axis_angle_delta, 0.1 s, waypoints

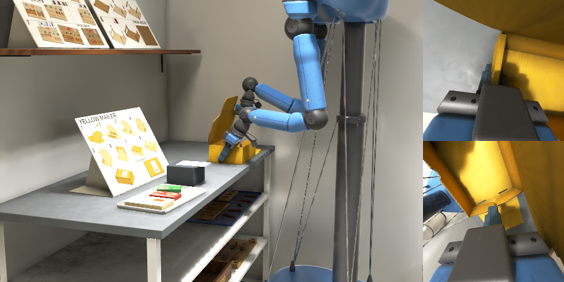R 394 -87 115, 14 8 -99, 96 -26 12, 0. L 419 146 27, 51 0 -86, 0 -100 0, 13. Base. Camera -305 2378 492, 32 -93 -16, -94 -33 0

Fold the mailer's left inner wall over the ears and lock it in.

right position: 0.0 0.4 0.6; rotation: 0.33 -0.23 -0.92 8.7
left position: -0.1 0.0 -0.4; rotation: -0.41 -0.80 0.44 1.0; gripper: 0.4
base: 0.0 0.0 0.0
